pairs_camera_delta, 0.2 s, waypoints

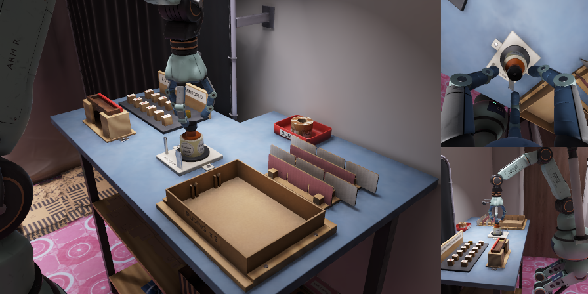R -74 -76 920, 3 88 47, 74 30 -61, 57, tips 0 -38 147, 32 17 146, -30 19 146. Base. Camera 481, -3 -88 -47

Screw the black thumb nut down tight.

position x=-11 y=-18 z=-27 rotation rx=+0.0 ry=+0.4 rz=+0.2 grip=+28 thumb thumb_x=+0 thumb_y=-14 thumb_z=-1 index index_x=+12 index_y=+8 index_z=+0 middle middle_x=-14 middle_y=+7 middle_z=-1 | base forward=+0 left=+0 turn_left=+0.0
